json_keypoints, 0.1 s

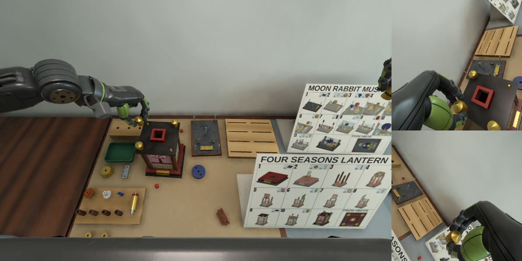R 353 -395 455, 0 0 -100, 92 40 0, 18, tips 15 28 124, 24 61 126, 6 61 126, -10 43 56, -22 42 51. L 418 173 277, -2 -4 -100, -76 65 -1, 18, tips 15 -28 125, 24 -60 126, 6 -61 125, -10 -43 56, -22 -42 51. Base. Head 0 55. Camera 94 -1 680, 57 0 -82, 0 -100 0
{"right": {"points": [352.4, -394.9, 575.3, 335.3, -402.5, 455.2, 369.9, -387.3, 455.3], "thumb": [14.8, 28.3, 124.2], "index": [23.5, 61.2, 125.6], "middle": [5.7, 61.0, 125.7], "ring": [-10.0, 43.0, 55.9], "little": [-21.7, 41.7, 51.1]}, "left": {"points": [420.1, 178.1, 396.8, 403.3, 185.7, 276.8, 432.0, 161.1, 277.1], "thumb": [15.0, -27.5, 124.5], "index": [24.4, -59.6, 125.5], "middle": [5.9, -61.2, 125.2], "ring": [-10.0, -43.0, 55.9], "little": [-21.8, -42.2, 50.9]}, "base": [0.0, 0.0, 0.000], "head": [0.001, 0.960]}

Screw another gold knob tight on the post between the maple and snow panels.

{"right": {"points": [352.5, -395.2, 575.2, 342.0, -399.9, 455.2, 363.3, -390.5, 455.2], "thumb": [15.6, 40.0, 121.3], "index": [22.4, 55.4, 123.8], "middle": [5.7, 55.5, 123.3], "ring": [-10.1, 43.3, 55.7], "little": [-21.0, 40.8, 51.9]}, "left": {"points": [438.9, 177.7, 393.5, 427.3, 178.9, 273.5, 446.9, 166.9, 273.7], "thumb": [17.2, -39.5, 121.5], "index": [22.7, -51.4, 122.7], "middle": [5.7, -57.3, 123.8], "ring": [-10.1, -42.6, 56.0], "little": [-21.2, -41.5, 51.3]}, "base": [0.1, 0.0, 0.000], "head": [-0.002, 0.958]}
